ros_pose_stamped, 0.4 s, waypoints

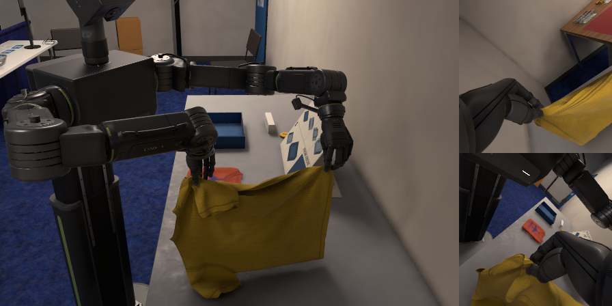R 393 -15 303, 0 0 -100, -60 80 0, 0, tips 12 28 104, 18 40 105, 4 42 107, -10 39 102, -23 40 92. L 651 178 334, -1 0 -100, -68 73 0, 0, tips 12 -36 104, 18 -45 106, 2 -40 105, -11 -39 102, -23 -40 92. Base. Camera 939 -651 808, -51 73 -46, 82 58 1
right_pose: {position: {x: 0.3935, y: -0.0151, z: 0.3033}, orientation: {x: 0.316, y: -0.949, z: 0.000, w: 0.001}}
right_gripper: {position: 0.0003}
right_thumb: {thumb_x: 0.0124, thumb_y: 0.0283, thumb_z: 0.1043}
right_index: {index_x: 0.0183, index_y: 0.0401, index_z: 0.1049}
right_middle: {middle_x: 0.0036, middle_y: 0.0422, middle_z: 0.1070}
right_ring: {ring_x: -0.0104, ring_y: 0.0388, ring_z: 0.1023}
right_little: {little_x: -0.0232, little_y: 0.0399, little_z: 0.0921}
left_pose: {position: {x: 0.6508, y: 0.1779, z: 0.3340}, orientation: {x: 0.367, y: -0.930, z: 0.000, w: 0.003}}
left_gripper: {position: 0.0000}
left_thumb: {thumb_x: 0.0125, thumb_y: -0.0359, thumb_z: 0.1044}
left_index: {index_x: 0.0182, index_y: -0.0447, index_z: 0.1063}
left_middle: {middle_x: 0.0018, middle_y: -0.0401, middle_z: 0.1047}
left_ring: {ring_x: -0.0109, ring_y: -0.0386, ring_z: 0.1025}
left_little: {little_x: -0.0232, little_y: -0.0399, little_z: 0.0921}
base: {forward: 0.0000, left: 0.0000, turn_left: 0.000}

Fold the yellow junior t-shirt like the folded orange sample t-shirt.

right_pose: {position: {x: 0.3701, y: 0.0175, z: 0.2657}, orientation: {x: 0.316, y: -0.949, z: -0.001, w: 0.000}}
right_gripper: {position: 0.0000}
right_thumb: {thumb_x: 0.0181, thumb_y: 0.0670, thumb_z: 0.0821}
right_index: {index_x: 0.0140, index_y: 0.0182, index_z: 0.0919}
right_middle: {middle_x: 0.0045, middle_y: 0.0269, middle_z: 0.0983}
right_ring: {ring_x: -0.0103, ring_y: 0.0386, ring_z: 0.1021}
right_little: {little_x: -0.0232, little_y: 0.0402, little_z: 0.0921}
left_pose: {position: {x: 0.6270, y: 0.2107, z: 0.2968}, orientation: {x: 0.363, y: -0.932, z: 0.000, w: 0.004}}
left_thumb: {thumb_x: 0.0190, thumb_y: -0.0723, thumb_z: 0.0803}
left_index: {index_x: 0.0152, index_y: -0.0194, index_z: 0.0929}
left_middle: {middle_x: 0.0048, middle_y: -0.0308, middle_z: 0.0993}
left_ring: {ring_x: -0.0109, ring_y: -0.0390, ring_z: 0.1021}
left_little: {little_x: -0.0233, little_y: -0.0403, little_z: 0.0921}
base: {forward: 0.0001, left: 0.0001, turn_left: 0.000}
